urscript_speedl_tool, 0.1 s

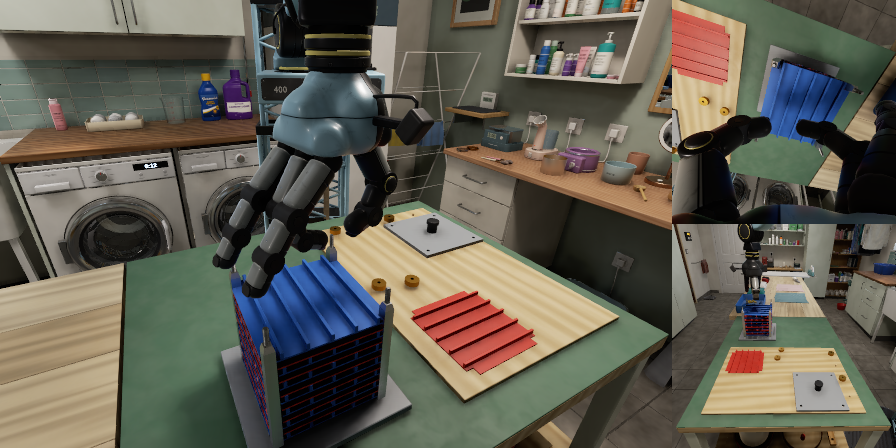R 2 191 354, 0 100 0, -76 0 -65, 30, tips 0 -28 158, 30 119 162, 0 25 160, -30 119 162. Base. Camera 413, 0 44 90, 100 -1 0

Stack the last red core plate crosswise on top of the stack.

speedl(in_tool([0.150, -0.226, 0.011, -0.02, 0.02, -1.57]), a=5)
rq_move(204)
set_thumb([0.000, 0.000, 0.000])
set_index([0.000, 0.000, 0.000])
set_middle([0.000, 0.000, 0.000])
set_ring([0.000, 0.000, 0.000])
set_base([0.000, 0.000, 0.00])
